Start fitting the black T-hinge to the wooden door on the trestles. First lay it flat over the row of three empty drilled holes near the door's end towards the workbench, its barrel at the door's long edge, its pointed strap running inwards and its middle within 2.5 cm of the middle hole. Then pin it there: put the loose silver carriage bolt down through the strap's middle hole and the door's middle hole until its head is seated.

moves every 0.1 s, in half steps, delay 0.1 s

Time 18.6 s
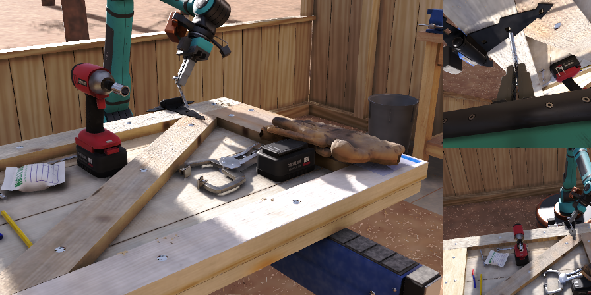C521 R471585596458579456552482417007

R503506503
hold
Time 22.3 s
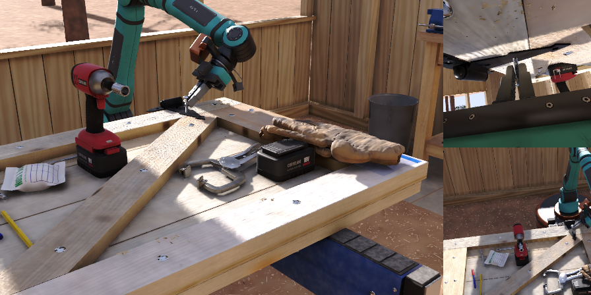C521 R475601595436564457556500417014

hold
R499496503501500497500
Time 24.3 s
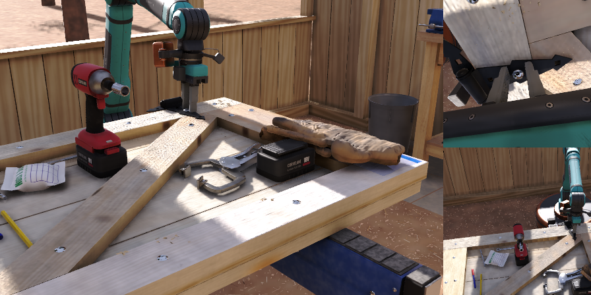C521 R475603595497600498556500417027

hold
hold
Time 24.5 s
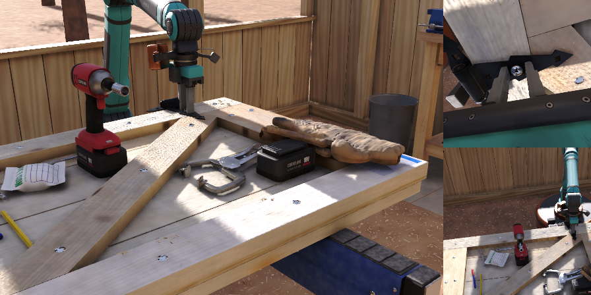C521 R475603595500600500556500417027

hold
R499498503500500500473
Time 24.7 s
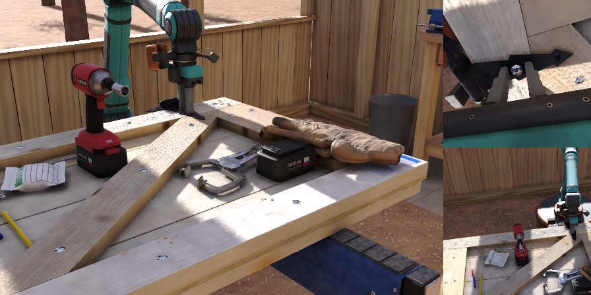C521 R475603595500600500556500417027

hold
hold
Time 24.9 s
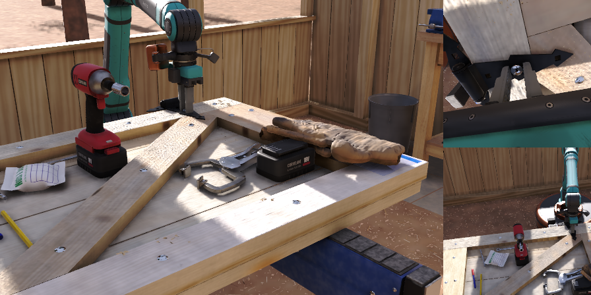C521 R474603595500600500556500417017

hold
R501498502500502500500
R499500503500514500500
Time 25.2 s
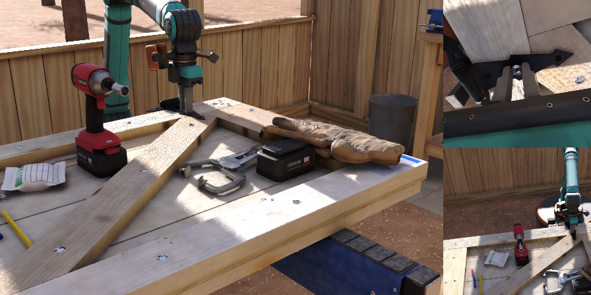C521 R474603595500600500556500417017

R499502503499528498500
R497502503499536498500
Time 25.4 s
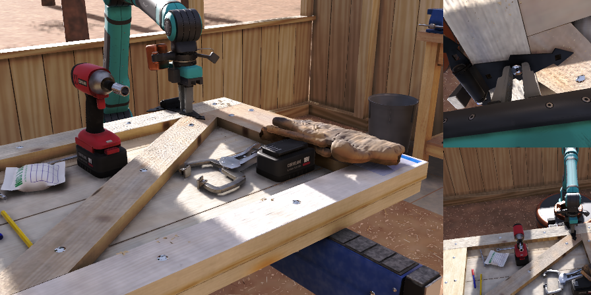C521 R475603595500600500550500413017

R497504503500532500500
R499504503501526502500
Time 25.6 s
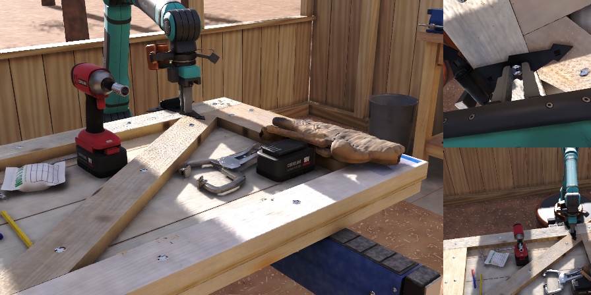C521 R474603595501600500540499409017

R501504502501518502500
R503504501500514500500
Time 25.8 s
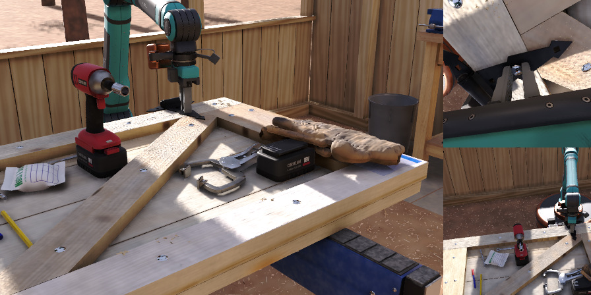C521 R474603595500600500535500406017

R504504501500510500500
R501500502500508500500
